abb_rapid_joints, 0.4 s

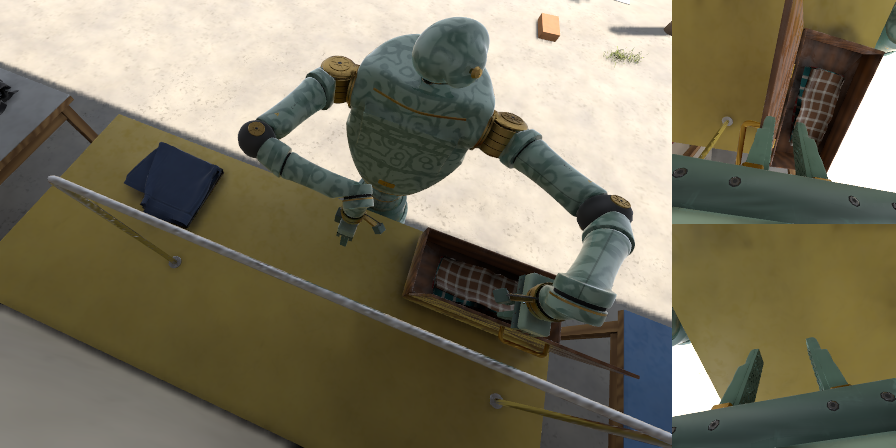R joints 100 25 -100 115 113 -97 30, 404 -60 194, 11 0 -99, 99 1 11, 51. L joints 117 49 -91 77 158 -142 -4, 512 344 393, -6 -1 -100, -100 -1 6, 22. Torso joints 352. Base. Camera 759 -18 1073, -39 -9 -92, -36 93 6
T_ROB_R: MoveAbsJ [100.3,24.7,-100.3,115.5,112.6,-96.5,30.2], vmax, fine, tool0;
T_ROB_R: g_MoveTo 50.5;
T_ROB_L: MoveAbsJ [116.8,48.5,-91.0,76.9,158.1,-142.0,-3.5], vmax, fine, tool0;
T_ROB_L: g_MoveTo 21.9;
Set_torso [352.4];
Set_base [0.0,0.0,0.0];

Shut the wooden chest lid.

T_ROB_L: MoveAbsJ [116.7,39.0,-95.1,46.5,157.8,-148.9,-20.3], vmax, fine, tool0;
Set_base [0.1,0.0,0.0];
